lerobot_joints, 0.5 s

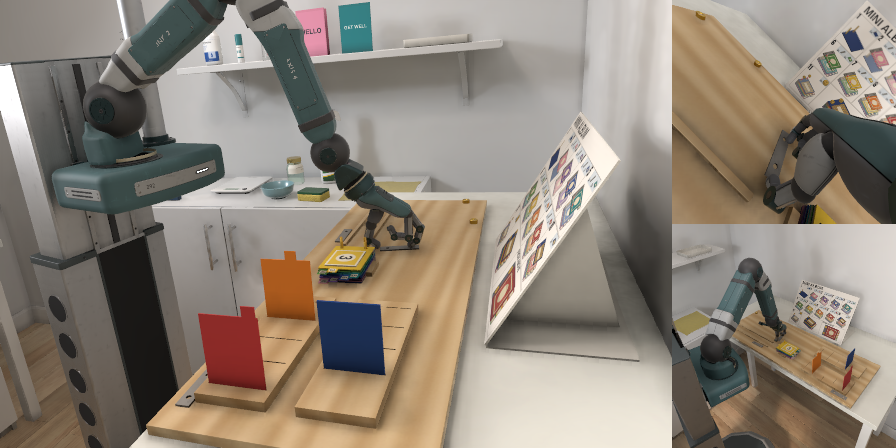R joints -27 46 117 -19 6, 519 253 20, -4 5 -100, 93 38 -2, 35, tips 15 12 113, 15 81 113, 6 44 74. Torso joints 723. Base. Camera 992 -650 414, -53 79 -31, 84 53 -9
{"j1.pos": -26.8, "j2.pos": 45.7, "j3.pos": 116.7, "j4.pos": -18.5, "j5.pos": 5.9, "grip.pos": 37, "thumb_x.pos": 15.1, "thumb_y.pos": 12.3, "thumb_z.pos": 112.6, "index_x.pos": 15.2, "index_y.pos": 81.3, "index_z.pos": 112.6, "middle_x.pos": 6.1, "middle_y.pos": 43.5, "middle_z.pos": 73.9, "t1.pos": 722.8, "forward.pos": 0.0, "left.pos": 0.0, "turn_left.pos": 0.0}

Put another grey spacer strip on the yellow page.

{"j1.pos": -27.0, "j2.pos": 44.9, "j3.pos": 116.0, "j4.pos": -16.3, "j5.pos": 4.3, "grip.pos": 47, "thumb_x.pos": 14.8, "thumb_y.pos": 5.8, "thumb_z.pos": 121.4, "index_x.pos": 15.0, "index_y.pos": 88.0, "index_z.pos": 122.6, "middle_x.pos": 6.1, "middle_y.pos": 43.4, "middle_z.pos": 74.2, "t1.pos": 722.8, "forward.pos": -0.1, "left.pos": 0.0, "turn_left.pos": 0.0}
